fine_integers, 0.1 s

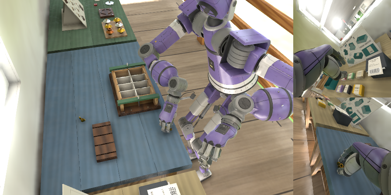R 365 182 -3, -1 1 -100, 79 62 0, 17, tips 15 31 124, 24 63 125, 6 62 125, -10 40 66. L 401 527 225, 39 41 -82, -81 -27 -52, 22, tips 15 -28 124, 23 -65 125, 7 -66 125, -10 -40 66. Base. Camera 749 875 946, -26 -68 -69, -93 37 0
36517,18239,-284,-13734,-28146,-79,1688,1542,3062,12427,2397,6349,12506,617,6152,12549,-1016,4001,6574,40144,52745,22471,-21169,14161,-1425,2196,1505,-2845,12393,2333,-6522,12541,688,-6560,12532,-1014,-4037,6576,0,0,0

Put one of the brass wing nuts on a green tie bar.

36522,18235,-272,-13734,-28148,-78,950,1542,3460,12428,2397,5949,12507,618,5654,12551,-1017,3973,6560,40139,52745,22472,-21171,14161,-1427,2240,1504,-2853,12393,2329,-6516,12542,686,-6563,12529,-1012,-3971,6525,7,14,2
